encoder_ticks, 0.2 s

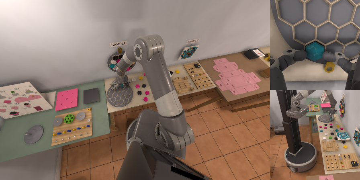R joints -40 53 14 98 -26 34 -67, 400 451 25, -3 5 -100, -54 84 5, 36, tips 0 -31 158, 30 116 164, 0 28 160, -30 116 164. Torso joints 830. Base. Head 19 64. Camera -1 177 878, 41 14 -90, 32 -95 0
1587,2652,2211,3165,1749,2440,1286,36,0,-31,158,30,116,164,0,28,160,-30,116,164,830,0,0,2048,2261,2779

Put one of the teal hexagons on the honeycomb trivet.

1586,2654,2210,3165,1749,2438,1287,21,0,-30,157,30,117,164,0,25,159,-30,117,164,830,0,0,2048,2260,2778
